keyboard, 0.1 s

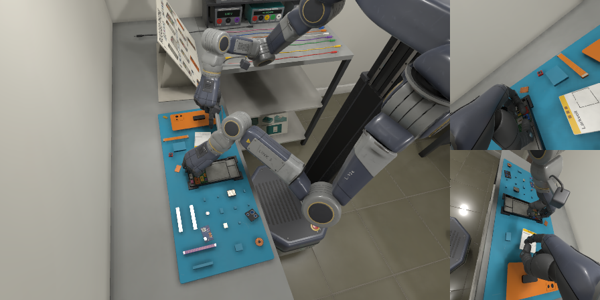R -10 643 620, 5 98 19, -26 20 -94, 0, tips 33 78 94, 29 110 121, 5 40 64, -10 37 59, -22 38 55. L -51 706 416, 2 100 3, 95 -3 30, 4, tips 17 -32 106, 19 -58 107, 7 -44 69, -10 -41 61, -21 -40 55. Base. Camera 1518, 4 82 57, 100 -5 0

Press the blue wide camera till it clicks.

L> r1 thumb 1 -1 0 little 0 0 2
